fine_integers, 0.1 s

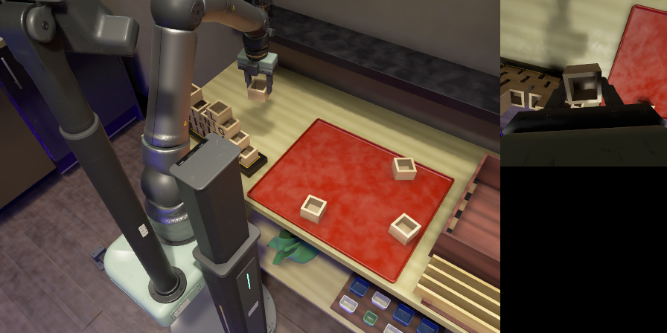R 128 -466 999, 0 0 -100, -96 -26 0, 56. Base. Camera -509 296 1795, 44 -47 -76, -78 -62 -7
12821,-46569,99923,24954,-19036,-21,5638,0,0,0

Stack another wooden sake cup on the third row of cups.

14801,-44888,100764,26452,-16890,-17,4639,-7,0,0
